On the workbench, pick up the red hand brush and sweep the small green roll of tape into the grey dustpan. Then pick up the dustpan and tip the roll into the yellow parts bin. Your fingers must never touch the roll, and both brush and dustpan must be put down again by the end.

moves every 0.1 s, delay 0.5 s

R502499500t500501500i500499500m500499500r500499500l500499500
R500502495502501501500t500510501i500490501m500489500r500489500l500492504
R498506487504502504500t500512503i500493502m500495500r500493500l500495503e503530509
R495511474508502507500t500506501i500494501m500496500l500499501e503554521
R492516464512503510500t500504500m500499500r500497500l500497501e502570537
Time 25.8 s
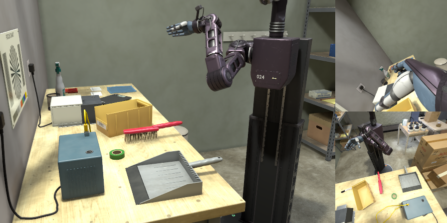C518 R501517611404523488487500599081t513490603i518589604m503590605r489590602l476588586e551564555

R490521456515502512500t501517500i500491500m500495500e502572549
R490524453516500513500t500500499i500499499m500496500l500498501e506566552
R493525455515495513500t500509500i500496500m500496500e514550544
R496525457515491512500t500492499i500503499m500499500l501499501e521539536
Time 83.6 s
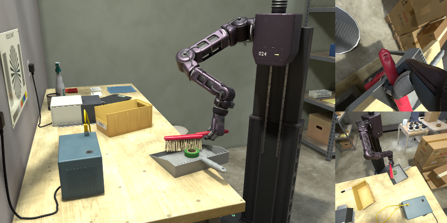C518 R543627553447574540525560424000t513526603i517539604m504537602r489544602l477547590e520551598

R495484519e487477508
R489479526501499501500e483470515
R479480529e483472526
R467482529502498501500
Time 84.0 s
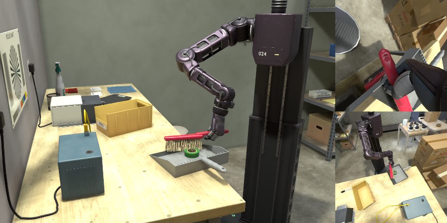C518 R543627553447574540525559424000t513526603i517539604m504537602r490544601l477547590e520551598

R459486527503498502500
R456488525503498502500
R456489524503498501500
R456489524503498501500
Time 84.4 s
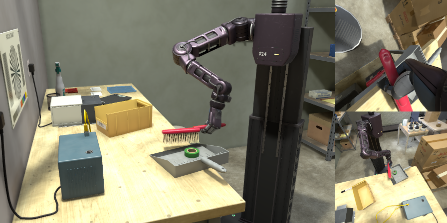C518 R539621561446574540526560424000t513526603i517539604m504537602r490544601l477547590e516544601

R457488523503498502500
R459489522502498502500
R466490519502498502500
R476493514
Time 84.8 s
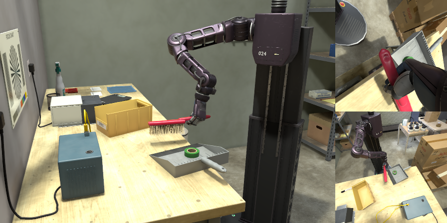C518 R523616571444572541527562427000t513526603i517539604m504537602r490544601l477547590e510535615

R486495508
R494497503
hold
hold
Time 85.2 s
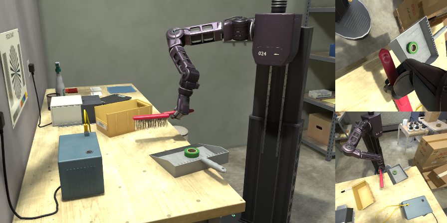C518 R505612580443571542529565430000t513526603i517539604m504537602r490544601l477547590e509529629

hold
R502501500
R502507500e500508501
R501516500e500516501
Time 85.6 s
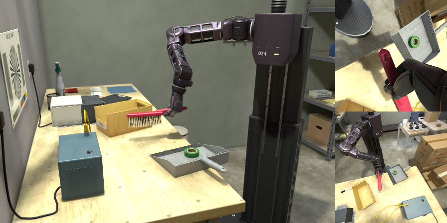C518 R500611583442570542529566431000t513526603i517539604m504537602r490544601l477547590e510527634

R501524499e500523500
R501525499e500523499
R502523499e500522500
R502521500e500521501
R502519500e500521502
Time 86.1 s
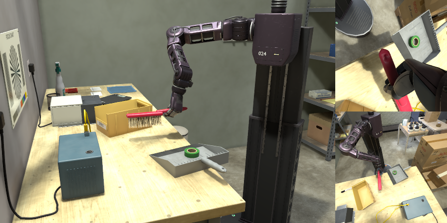C518 R500612583442570542529566431000t513526603i517539604m504537602r490544601l477547590e509528634

R501519500e500522503
R501515500e500520504
Re500510502
hold
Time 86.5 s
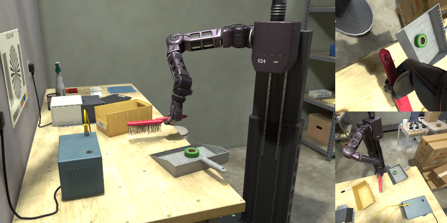C518 R500623583442570542529566431000t513526603i517539604m504537602r490544601l477547590e509539633

hold
hold
hold
R501500500500500500500t502520494i499490496m501493495r500496498
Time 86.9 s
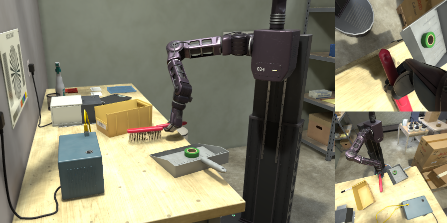C518 R500630583442570542529566431000t513526603i517539604m504537602r490544601l477547590e509546634

Rt501507498i500497498m500497498r500499499l501500500
Rt500499500i500500499m500501500r500501500l500501500
Rt500499500i499502500m500503500r500503500l500503500
Rt500497500i500506501m500505500r500504500l499505500
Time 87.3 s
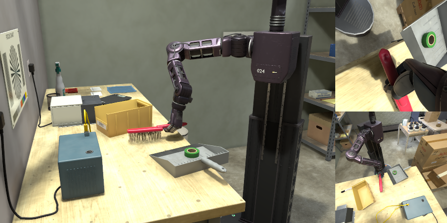C518 R500630583442570542529566431000t513526603i517539604m504537602r490544601l476547590e509546634

Rt500484501i500526502m499522502r499522501l499515501
Rt501469500i499536501m500537502r500531501l501528500
Rt500478501m501530502l500523500
Rt500492499i500515499r501514499l501513499
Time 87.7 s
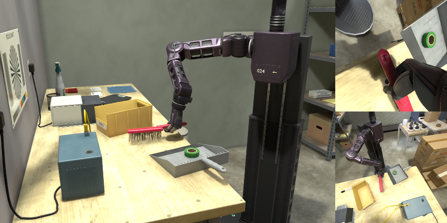C518 R500630583442570542529566431002t513523603i518539603m503538603r489545601l476548590e509546634

Rt500502500m500507500l502503499
Ri501502500l501502499
Rm500502500
hold
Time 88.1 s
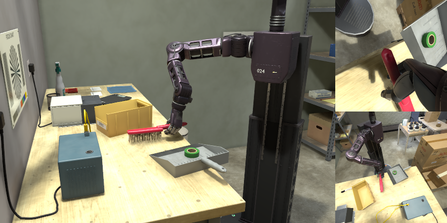C518 R500630583442570542529566431054t513501605i517569606m503567605r489570603l475571592e509546634

hold
hold
Rl500503499
hold
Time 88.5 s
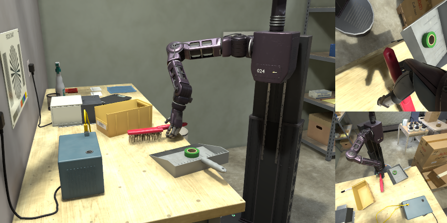C518 R500630583442570542529566431066t513500604i518578605m503578605r490579602l477576591e509546634

hold
hold
R502499499
R503498499
R507492495
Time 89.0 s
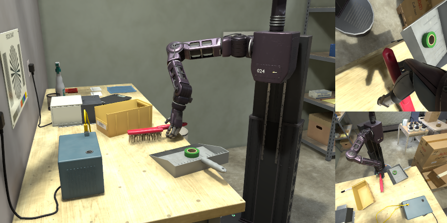C518 R500630583442570542529566431066t513500605i518579605m503578605r490579602l477577591e509546634

R512485491
R518479485499500500500
R521475480498501499500
R522474470493504498500
R521475461487507497500
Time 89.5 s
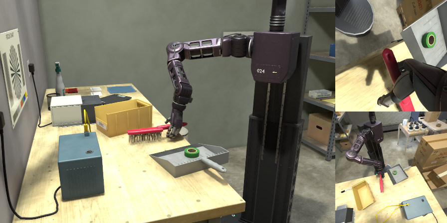C518 R500630583442570542529566431066t513500605i518579605m503578605r490579602l477579590e509546634

R521479456483509496500
R520481456482510496500
R520485459482510496500
R519488461482510496500
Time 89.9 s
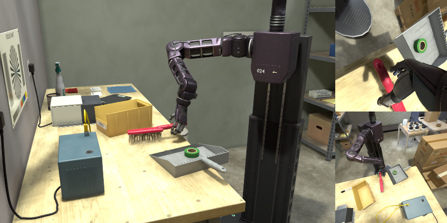C518 R507621577443571541529564429066t513500605i518579605m503578605r490579602l477579590e509544630

R518491463482509496500
R518493463481509496500
R518495465481510495500
R519496465482510495500e502510484
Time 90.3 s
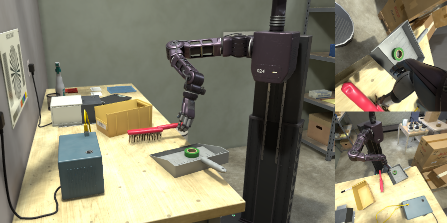C518 R515613560452582531522545414066t513500605i518579605m503578605r490579602l477579590e508544623

R519496466482509495500
R518497466482509495500
R518498467482510495500
R518499468482510495500
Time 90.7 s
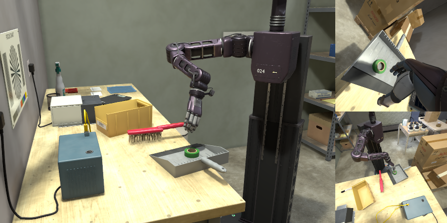C518 R523610544460590515512521403066t513500605i518579605m503578605r490579602l477579590e509548617

R519499468482510495500
R519500469482510495500
R519500469483511496500
R519501469483512496500e516525477
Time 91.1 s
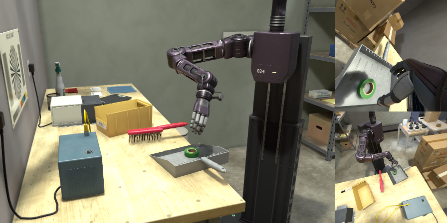C518 R530609530468595497499497400066t513500605i518579605m503578605r490579602l477579590e511553610

R519501469484513496500
R519502470484514496500
R518503471486515496500
R517504472487516496500
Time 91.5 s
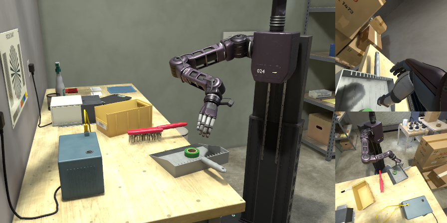C518 R536609519473594481486476404066t513500605i518579605m503578605r490579602l477580590e514561605

R516506473489517497500
R515508474490518497500
R512512474491518497500e546532477
R507516475493518497500e551534483
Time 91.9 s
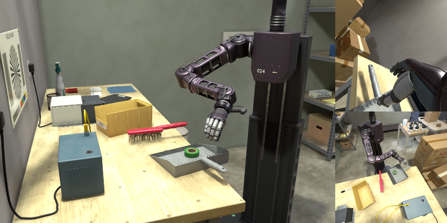C518 R543609506473590465468458415066t513500605i518579605m503578605r490579602l477580590e521571595

R501519481496513498500e543527489
R498518486498507499500e529515493
R497512493499503500500e515508498
R499505498
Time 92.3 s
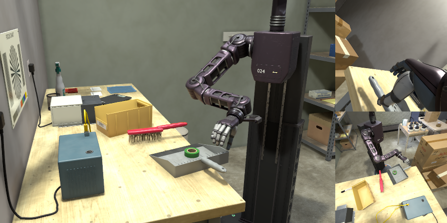C518 R550612493468585458445447435066t513500605i518579605m503578605r490579602l477580590e539584582

hold
hold
hold
hold
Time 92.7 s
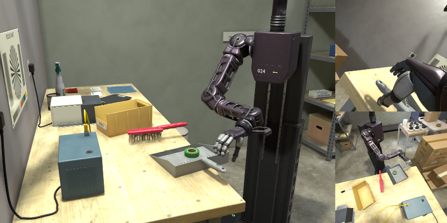C518 R550618486465584459435446447066t513500605i518579605m503578605r490579602l477580590e551591579

Rt509507501i501508498m500504500r500501500
Rt532524498i504519494m500517499r499509499l498503499
Rt544547485i508535482m501531494r496525494l493510495
Rt533564469i509535476m501545480r493535485l488516489
Rt514551471i507522481m501533481r493529483l487519484
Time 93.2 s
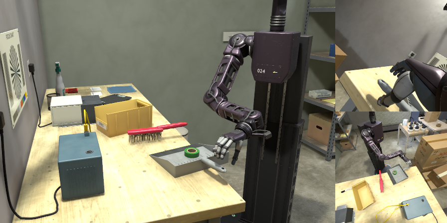C518 R550620486464584459434446448066t513500605i518579605m503578605r490579602l477580590e552592579

Ri504509489m501519484r495520483l489513487
Ri501503496m500507492
Rt497504498m500503496r499505494l496504493
R500501499t499502499
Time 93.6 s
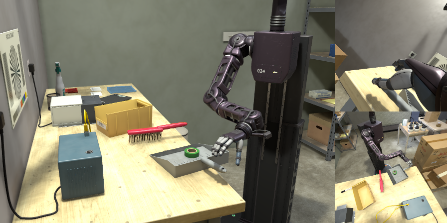C518 R550620486464584459434446448057t559544592i525613589m504612599r486604596l470589585e552592579

R497508496
R493516491
R488526486499500500500
R485530482
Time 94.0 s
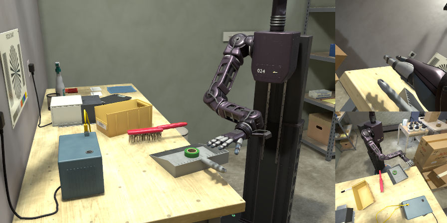C518 R550620486464584459434446448041t559572574i529621580m505631583r481623580l460601573e552592579

R486530484
R490524487
R493520490500500500500e512491484
R494515492e511489483
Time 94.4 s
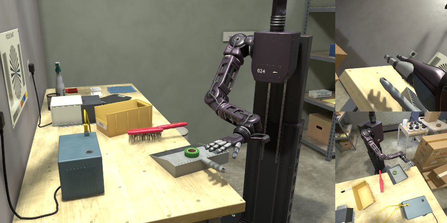C518 R547626483464584458434446448041t558574573i529623579m505632582r481624578l459602571e554592577

R496509496e507492489
R499503499e503497496
Re501500499
hold
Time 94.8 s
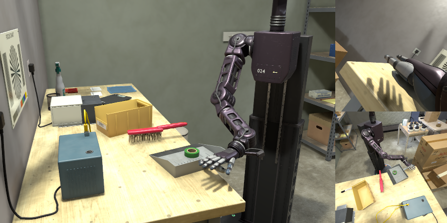C518 R542635477464583458434446448041t558574573i529623579m505632582r481624578l459602571e559591572

hold
Rt500500499
Rt498504497i498500500m500500501l500501498
Rt495508493i496500500m500499502r501499501l501501499
